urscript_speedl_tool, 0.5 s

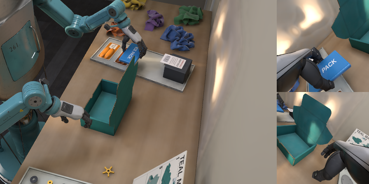R -171 877 677, 2 98 21, 100 0 -9, 59, tips 15 9 124, 21 84 126, 4 84 125. L 33 899 1133, -2 100 -5, -92 0 40, 75, tips 15 -4 124, 21 -94 126, 4 -94 125. Base. Camera 1883, 5 72 69, 100 -7 0

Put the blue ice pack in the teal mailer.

speedl(in_tool([0.000, 0.000, 0.000, 0.00, 0.00, 0.00]), a=5) # right
rq_move(96) # right
set_thumb([0.000, 0.000, 0.000]) # right
set_index([0.000, 0.000, 0.000]) # right
set_middle([0.000, 0.000, 0.000]) # right
speedl(in_tool([0.226, 0.028, 0.004, 0.01, 0.00, -0.05]), a=5) # left
rq_move(96) # left
set_thumb([0.000, 0.000, 0.000]) # left
set_index([0.000, 0.000, 0.000]) # left
set_middle([0.000, 0.000, 0.000]) # left
set_base([0.000, 0.000, 0.000])
